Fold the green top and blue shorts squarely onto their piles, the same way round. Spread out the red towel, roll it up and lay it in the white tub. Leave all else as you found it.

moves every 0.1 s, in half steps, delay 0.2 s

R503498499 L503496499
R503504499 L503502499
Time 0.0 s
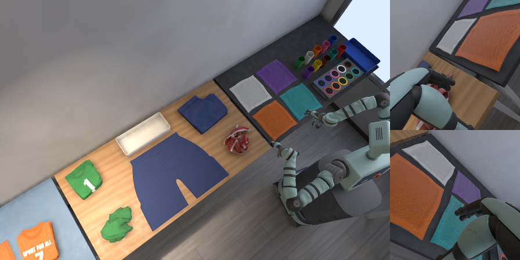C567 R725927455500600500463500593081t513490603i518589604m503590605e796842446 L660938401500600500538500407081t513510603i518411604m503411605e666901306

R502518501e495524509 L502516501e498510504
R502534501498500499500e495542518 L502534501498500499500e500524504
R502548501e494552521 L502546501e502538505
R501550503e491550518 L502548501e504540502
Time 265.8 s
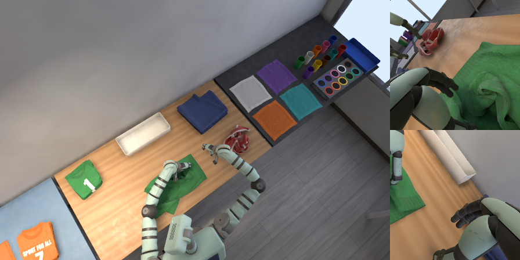C567 R546941398500600500426500568050t513508605i518571606m504570605e617906332 L507960372500600500412500452059t513497604i518425605m503426605e456927297

L498494495
L498492495
hold
L498492495
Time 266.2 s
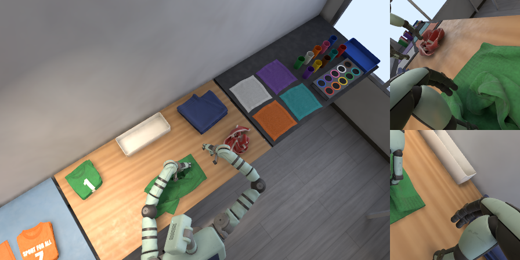C567 R546941398500600500426500568050t513508605i518571606m504570605e617906332 L507959372500600500412500452061t513497604i518424605m503424605e456926297

L498484495
L498474495
L496470494
L496470494
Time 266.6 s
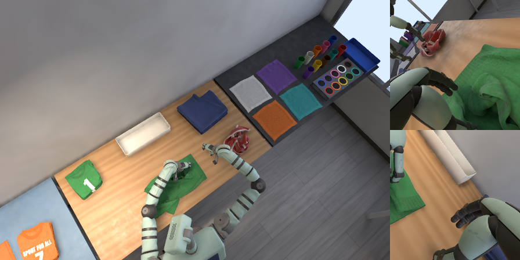C567 R546941398500600500426500568050t513508605i518571606m504570605e617906332 L507957372500600500412500452061t513497604i518424605m503424605e455926297

L498470495
L498472495
L498472495
L493472492500498500500
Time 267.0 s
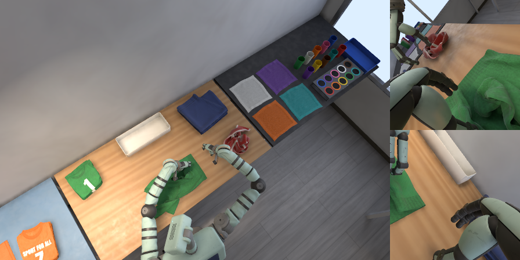C567 R546941398500600500426500568050t513508605i518571606m504570605e617906332 L507951371500600500412500452061t513497604i518424605m503424605e455922297

L472474470500492500500
L452480444500486500500
R497494496 L442484433500484500500
L442484433498484499500e407502467
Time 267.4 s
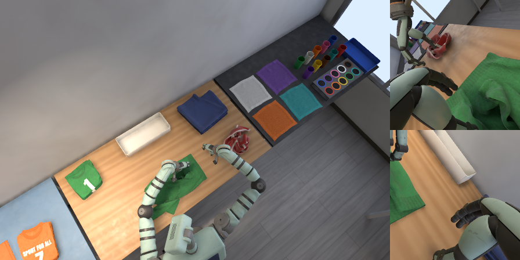C567 R546941398500600500426500568050t513508605i518571606m504570605e617906332 L503946367500600500414500448061t513497604i518424605m503424605e450921296

L443484435498484499500
L443484435497484501500
L444484434497484501500
L444484434498484499500
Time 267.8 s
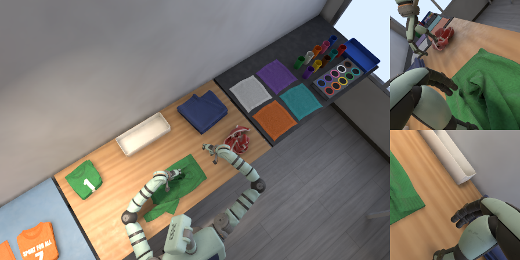C567 R546941398500600500426500568050t513508605i518571606m504570605e617906332 L490943354500600501422501438061t513497604i518424605m503424605e428922289

L443484435498484499500
L443482435498486499500
L443482435497484501500
L443482435497484501500
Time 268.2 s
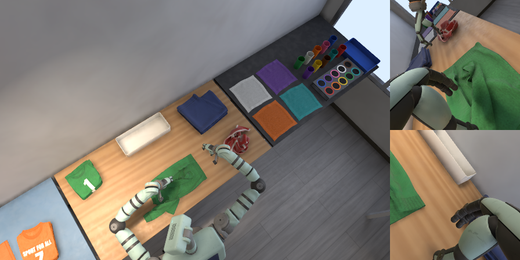C567 R546941398500600500426500568050t513508605i518571606m504570605e617906332 L478940340500600501430501429061t513497604i518424605m503424605e413920277

L443484435498484499500
L443484435498484499500
L443482435498484499500
L446484439499486502500
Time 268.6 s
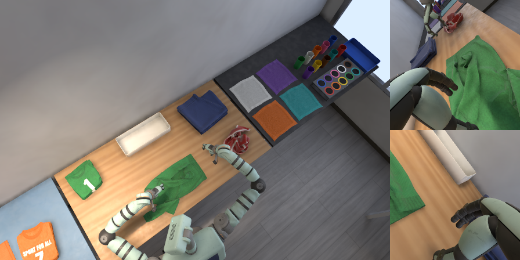C567 R546941398500600500426500568050t513508605i518571606m504570605e617906332 L466937326500600500439501421061t513497604i518424605m503424605e401917263

L466490460499492502500
hold
hold
hold
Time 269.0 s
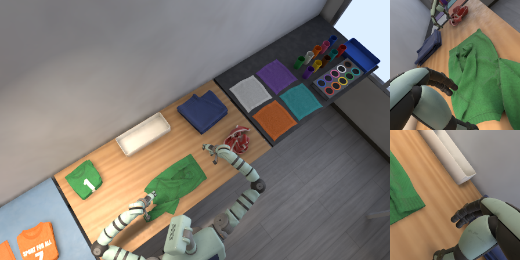C567 R546941397500600500426500568050t513508605i518571606m504570605e617906332 L457934316500600500446500416061t513497604i518424605m503424605e394914248

hold
hold
L499496497
L500496500
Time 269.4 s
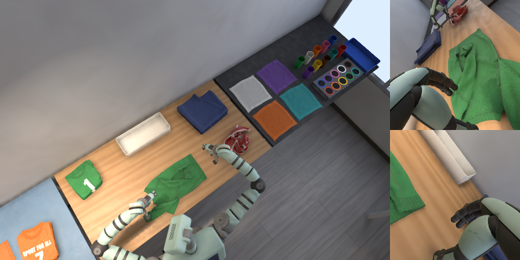C567 R546941398500600500426500568050t513508605i518571606m504570605e617906332 L457934316500600500446500416061t513497604i518424605m503424605e394914248

hold
hold
hold
R494502472500502500500t500504500i500496500m500495500 L493508483500504500500t500494500i500506500m500506500
R487508446500504500500 L489520470500510500500m500510500
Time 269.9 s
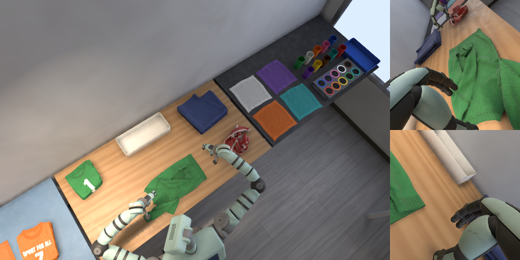C567 R546941398500600500426500568050t513508605i518571606m504570605e617906332 L457934317500600500446500416061t513497604i518424605m503424605e394913249

R483508436500506500500t500504500i500495500 L485524463500514500500t500494500i500506500m500505500
R483508436500508500500t500504500 L485524463500514500500t500495500i500505500m500505500
R482510437500508500500t500513498i500492499m500496499 L486524466500514500500t500495500i500505500e488530467
R484510438500506500500t500501500i500498500m500499500 L488526467500514500500t500492500i500506500m500503500
